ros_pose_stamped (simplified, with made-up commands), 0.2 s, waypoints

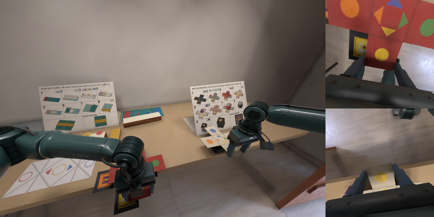R 417 -351 873, 0 -1 -100, -20 98 -1, 65. L 304 62 840, -1 -1 -100, 19 -98 0, 73. Base. Camera 120 -7 1277, 86 -6 -50, -6 -100 0
right_pose: {position: {x: 0.4172, y: -0.3510, z: 0.8726}, orientation: {x: -0.099, y: 0.995, z: -0.005, w: 0.000}}
right_gripper: {position: 0.0653}
left_pose: {position: {x: 0.3038, y: 0.0623, z: 0.8395}, orientation: {x: 0.996, y: 0.094, z: -0.005, w: 0.002}}
left_gripper: {position: 0.0732}
base: {forward: 0.0000, left: 0.0000, turn_left: 0.000}

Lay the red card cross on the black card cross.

right_pose: {position: {x: 0.4171, y: -0.3504, z: 0.8731}, orientation: {x: -0.099, y: 0.995, z: -0.005, w: 0.000}}
right_gripper: {position: 0.0626}
left_pose: {position: {x: 0.2981, y: 0.0978, z: 0.8255}, orientation: {x: 0.996, y: 0.094, z: -0.006, w: 0.003}}
left_gripper: {position: 0.0702}
base: {forward: 0.0000, left: 0.0002, turn_left: 0.000}
